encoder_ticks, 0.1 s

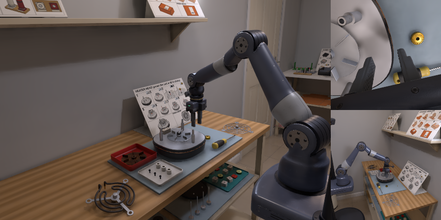R joints 11 45 70 0 65 -11, 579 -102 121, 1 0 -100, -1 -100 0, 40. Torso joints 539. Base. Camera -108 803 571, 67 -67 -31, -72 -69 -5
2176,2557,2847,2051,2783,1928,40,539,0,0,2048

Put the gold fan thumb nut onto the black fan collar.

2226,2573,2859,2048,2756,1879,40,539,0,0,2048
